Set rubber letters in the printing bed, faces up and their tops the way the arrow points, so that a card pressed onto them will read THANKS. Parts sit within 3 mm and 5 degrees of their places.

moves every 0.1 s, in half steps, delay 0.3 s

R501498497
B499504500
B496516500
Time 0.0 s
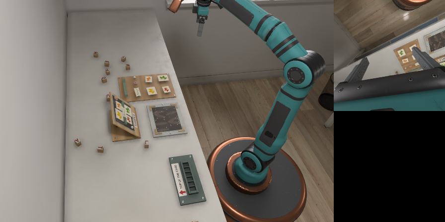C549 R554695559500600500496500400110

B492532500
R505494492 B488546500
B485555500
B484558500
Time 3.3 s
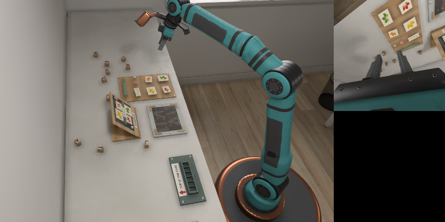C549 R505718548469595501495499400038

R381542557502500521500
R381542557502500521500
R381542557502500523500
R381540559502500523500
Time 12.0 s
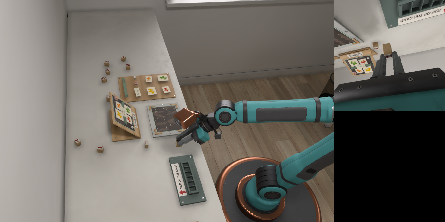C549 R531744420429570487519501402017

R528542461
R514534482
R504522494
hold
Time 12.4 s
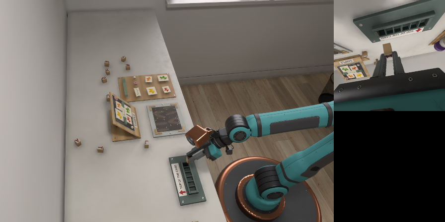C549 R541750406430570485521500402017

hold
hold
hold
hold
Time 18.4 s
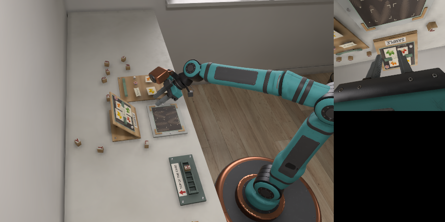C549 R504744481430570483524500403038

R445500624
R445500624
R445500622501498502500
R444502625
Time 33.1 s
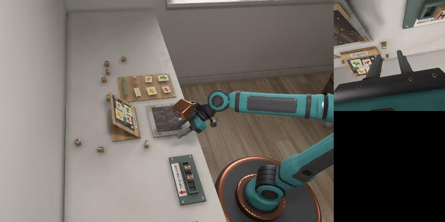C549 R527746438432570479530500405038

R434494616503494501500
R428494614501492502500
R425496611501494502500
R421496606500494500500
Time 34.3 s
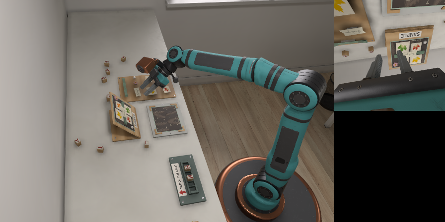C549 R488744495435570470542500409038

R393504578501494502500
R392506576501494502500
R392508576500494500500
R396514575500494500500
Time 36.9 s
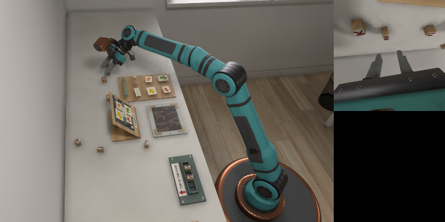C549 R436752535439570462553501415038

R493550494500496500500
R493556492
R495550493
R498534494
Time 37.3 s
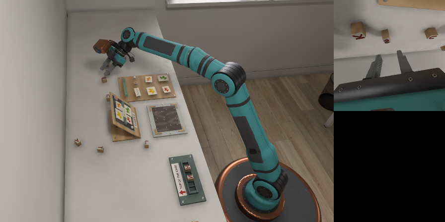C549 R435756535439570462554500416038

R500520496
R501510497
hold
hold
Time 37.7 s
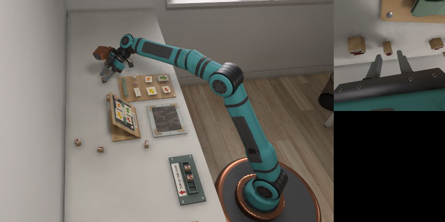C549 R434765534440570461555500416038

hold
R501496497500500500462
hold
hold
hold
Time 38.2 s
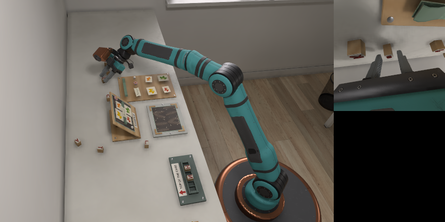C549 R434766534440570461555500416038

R502494499
R502484499
R503472497
R512452491
R527436481
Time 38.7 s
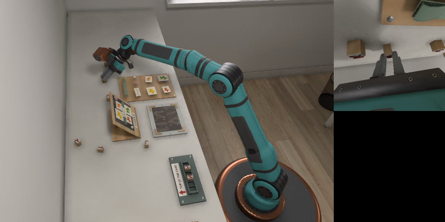C549 R434766534440570461555500416017

R553430464500502500500
R578436448500506500500
R599450434500508500500
R609460427500508500500
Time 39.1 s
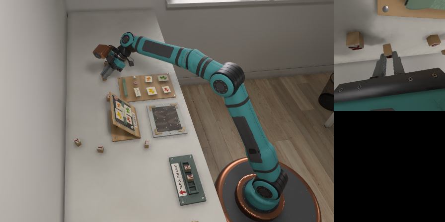C549 R436760533440570461555500416017

R611470422500506500500
R609476421500506500500
R607478417500506500500
R607480416499506498500
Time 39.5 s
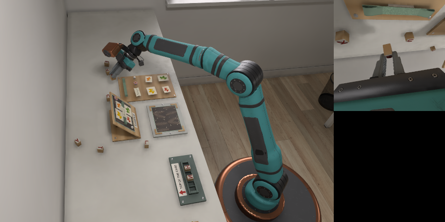C549 R450751524438569463551501414017

R605482412501506497500
R602486409501506497500
R599488406502508499500
R598488404500508500500
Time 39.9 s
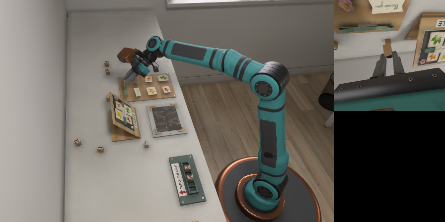C549 R469747510436569466548501412017

R594490401500508500500
R591490398500506500500
R588492395499506498500
R585494392499506498500
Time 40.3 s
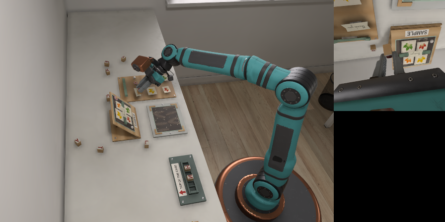C549 R486745495435569469544501410017

R584496390499506498500
R579496390500506500500
R576496387500506500500
R573496386500508500500
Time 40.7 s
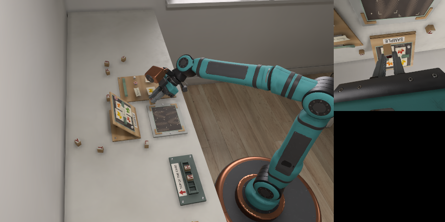C549 R501744477434569472540501408017

R570496383500508500500
R568496381500506500500
R564498378500506500500
R560498378500506500500
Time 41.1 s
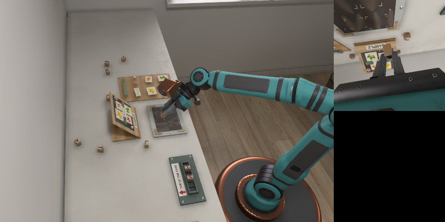C549 R515744458433570475536501407017

R555498376500506500500
R552498375498506501500
R548500376498506501500
R545498377498506501500
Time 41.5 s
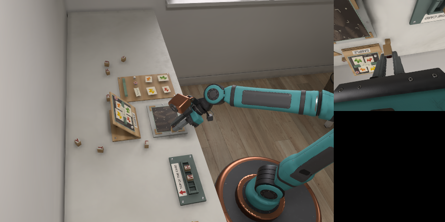C549 R526744438432570478532501405017

R540500382500506500500
R536502383500506500500
R533506386498506501500
R528510386498506501500
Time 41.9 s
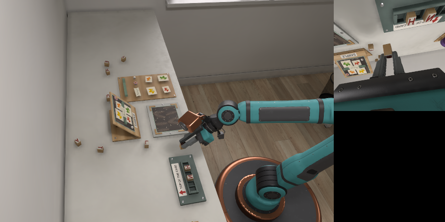C549 R534744417431570481528501404017

R526516391
R523532399500504500500
R519546417499504498500
R513558446
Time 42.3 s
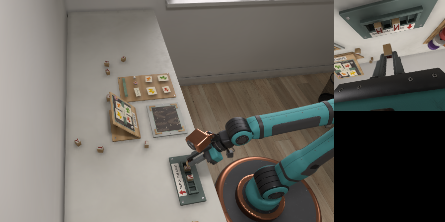C549 R540745397430569484524501403017

R508558471
R505546490
R500530496
hold
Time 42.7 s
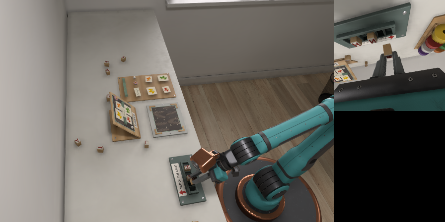C549 R544752382430570486521501402017

R500504500
hold
hold
hold
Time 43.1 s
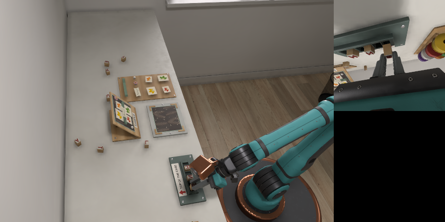C549 R544759381430570485521501402017

hold
R501498502
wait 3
R502500499
hold
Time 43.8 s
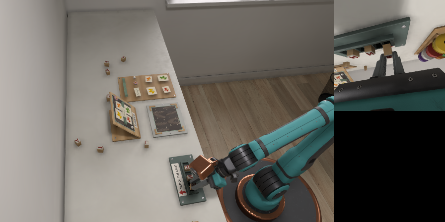C549 R544759381430570486521501402017

R502504499
R502506499
R502510499
R502512499
R502512499
R502514499
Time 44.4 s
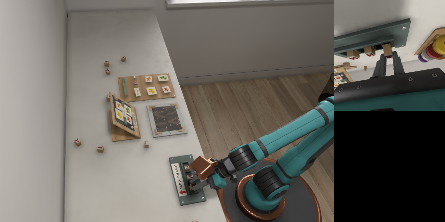C549 R544760381430570486521501402017

R500514500
R500512500
hold
hold
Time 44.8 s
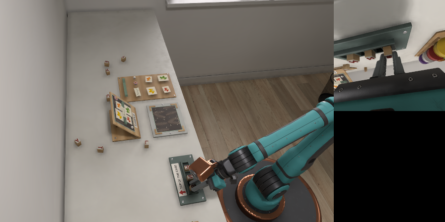C549 R544763381430570486521501402017

R502498499
hold
hold
hold
R500498500500500500521
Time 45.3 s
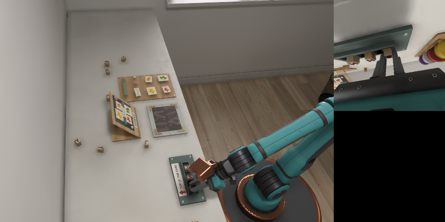C549 R544763381430570485521501402017

hold
hold
hold
hold
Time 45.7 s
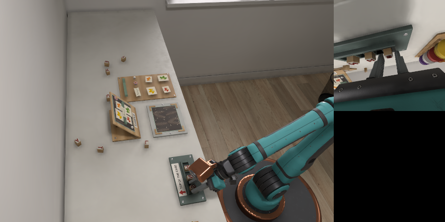C549 R544763381430570486521501402037

R502490499
R502480499
R501458502501504502500
R497436503501510502500
R487422510500520500500
R472418515498530501500
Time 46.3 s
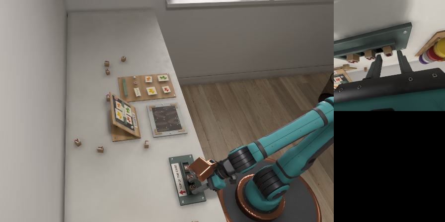C549 R544762381430570486521501402038

R448434527500538500500
R428452537500544500500
R412472543500546500500
R406484545500548500500
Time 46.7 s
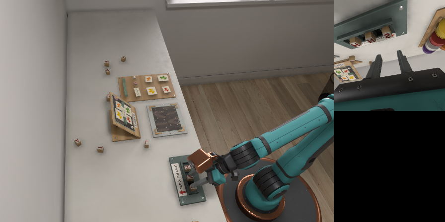C549 R541749383429570494509500400038

R404490546501548502500
R404494546501548502500
R404496546501548502500
R407498547502548499500
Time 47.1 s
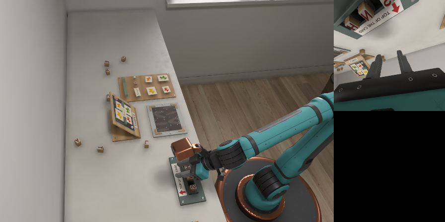C549 R526744390430570513482500402038

R407498547502548499500
R409498546502548499506
R409500546500548500500
R410500546500548500500
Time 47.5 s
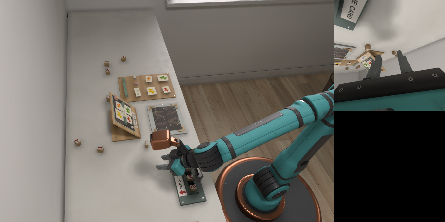C549 R510744397437570532455500411038

R410500544501546502500
R410500544501546502500
R410500544500546500500
R412502543500548500500
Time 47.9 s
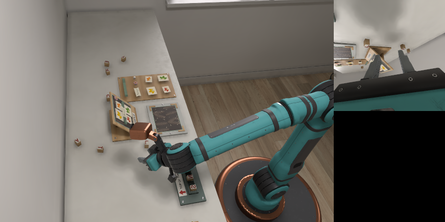C549 R494744405449571548431500427044

R412502543502548499500
R413504542502548499500
R413508542502546499500
R413512542500546500500
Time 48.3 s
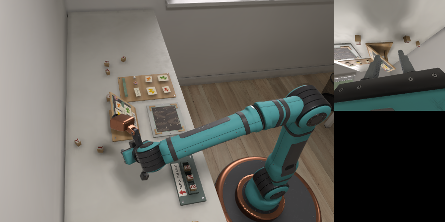C549 R478745412464571560414500449044

R416518539501546502500
R420522538501544502500
R431524531501540502500
R444524526500532500500
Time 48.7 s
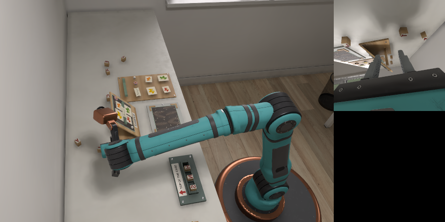C549 R462747419483571568403500475044

R462520519500524500500
R475514512500516500500
hold
hold
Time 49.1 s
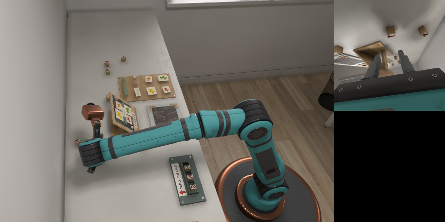C549 R450751424498571570400500498044

hold
hold
hold
R501506504
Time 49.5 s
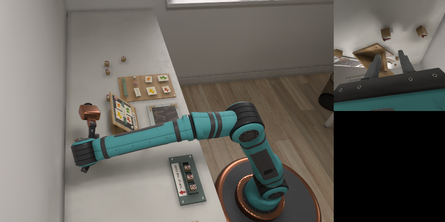C549 R448753425502571570400500503044

R500518504500502500500
R501536508
R499550509
R501554508500502500500
R501550508
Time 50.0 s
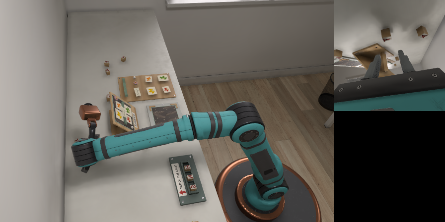C549 R448754425502571570400500503044

R502536506
R502524506
hold
R503502501
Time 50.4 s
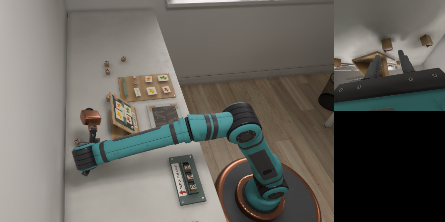C549 R447762426503571570400500504044

hold
hold
R501498502500500500460
R501498502500500500460
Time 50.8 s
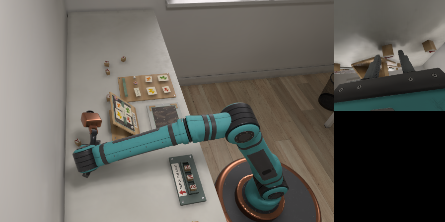C549 R448766427503571570400500505044

R501498502500500500462
hold
R503490501
R503480501
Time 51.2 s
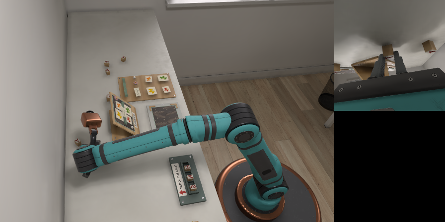C549 R447766427503571570400500505023

R503462501500498500500
R503448501500492500500
R504442500500482500500
R506444500500472500500
R512452498501462502500
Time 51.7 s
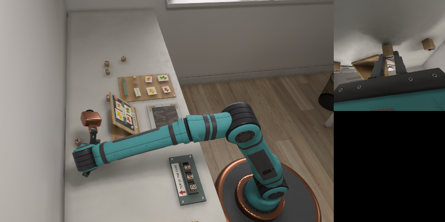C549 R448764427503571570400500504023

R518458497501456502500
R526466496501452502500
R533472496498450501500
R536480493498450501500
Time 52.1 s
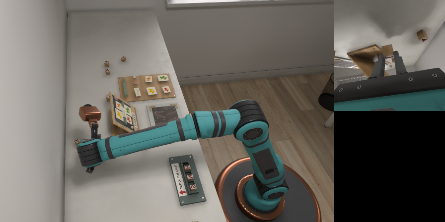C549 R448755426494571570400501490023

R539486491498450501500
R541490490500452500500
R544492491500452500500
R544494491500452500500
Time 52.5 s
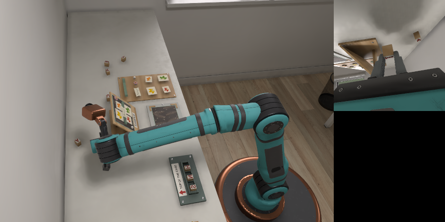C549 R453750425474571565407500462023

R544494491498450501500
R543496490498450501500
R543496490498450501500
R544498487498452501500
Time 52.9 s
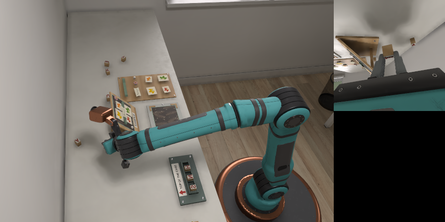C549 R460749424456571555422501437023

R544496487500452500500
R545496489500452500500
R547496488500450500500
R546498486498450501500
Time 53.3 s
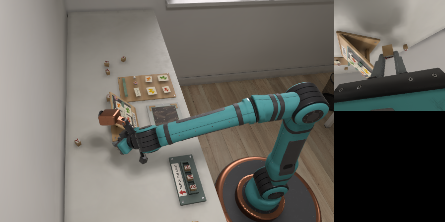C549 R467749422442571540444501417023

R549498487498452501500
R548498486498452501500
R549498487499452498500
R548498486499450498500
